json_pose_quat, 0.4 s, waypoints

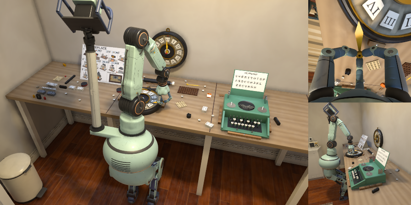R 244 -112 856, 1 -2 -100, 96 -27 1, 13, tips 0 -15 132, 13 7 132, -12 7 132. Base. Camera -1045 -431 1858, 77 23 -60, 27 -96 -2
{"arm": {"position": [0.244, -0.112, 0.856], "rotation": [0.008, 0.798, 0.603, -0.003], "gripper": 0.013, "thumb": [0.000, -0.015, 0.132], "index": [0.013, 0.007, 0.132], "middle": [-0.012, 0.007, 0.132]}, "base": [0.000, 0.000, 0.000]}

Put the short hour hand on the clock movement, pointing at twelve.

{"arm": {"position": [0.264, -0.034, 0.866], "rotation": [-0.001, 0.971, 0.237, 0.005], "gripper": 0.000, "thumb": [0.000, -0.013, 0.130], "index": [0.010, 0.005, 0.129], "middle": [-0.008, 0.005, 0.130]}}
